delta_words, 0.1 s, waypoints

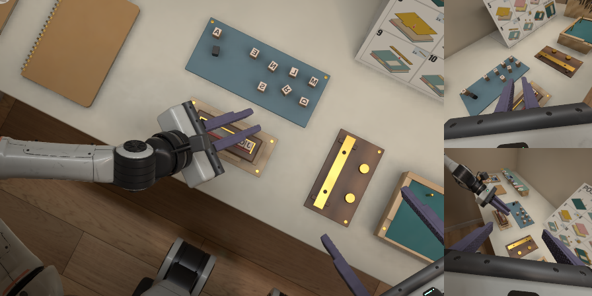R 221 1051 -20, -41 59 69, 86 1 51, 128. L 50 1225 147, 69 65 33, 43 1 -90, 20. Base. Camera 1303, 0 100 8, 100 0 0

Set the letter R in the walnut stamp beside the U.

R right 0 L right 11 down 2 away 7 ccw 14 B500500500
